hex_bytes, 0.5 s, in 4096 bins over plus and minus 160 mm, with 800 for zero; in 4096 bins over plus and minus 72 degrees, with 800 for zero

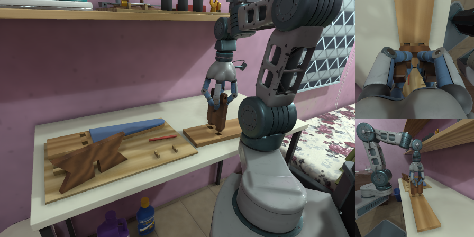R 163 307 745, -1 100 -3, -34 -3 -94, 23, tips 0 -21 156, 21 0 157, 0 21 157, -21 0 156. Base. Camera 447, 1 45 89, 100 -3 0

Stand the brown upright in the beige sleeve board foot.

8017FF82A800800800F288007F380D8008008008007FD7F1800800800800800800
